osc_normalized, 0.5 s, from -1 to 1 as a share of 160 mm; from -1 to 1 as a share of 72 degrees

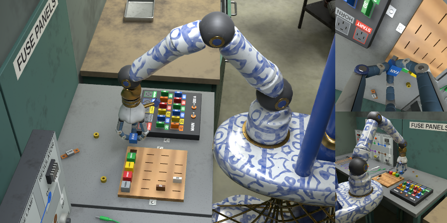R 502 86 83, -1 1 -100, -12 99 1, 20, tips 0 -13 143, 20 8 145, -18 7 145. Base. Camera 181 1155 1212, 14 -72 -68, -98 -20 1

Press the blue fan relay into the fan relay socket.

[0.024, -0.644, 0.035, -0.006, 0.002, -0.007, 0.93, 0.000, -0.006, 0.006, -0.011, 0.012, -0.002, 0.013, 0.009, 0.000, 0.000, 0.000, 0.000]
